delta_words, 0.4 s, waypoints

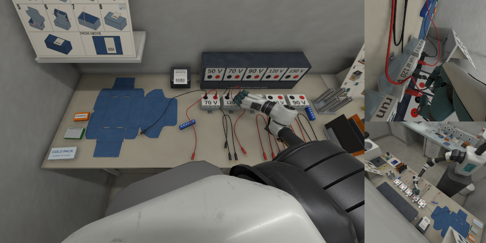R 299 617 503, -14 35 93, -99 -8 -12, 8, tips 17 30 106, 18 64 108, 7 43 74, -10 40 66, -22 39 59. Base. Head -20 60. Camera 714, 0 87 49, 100 0 0

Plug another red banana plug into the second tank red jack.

R left 4 down 19 away 26 tipnear 1 tipright 4 open 1t501499500i500501500m500500500r500500500l500500500 B500500500
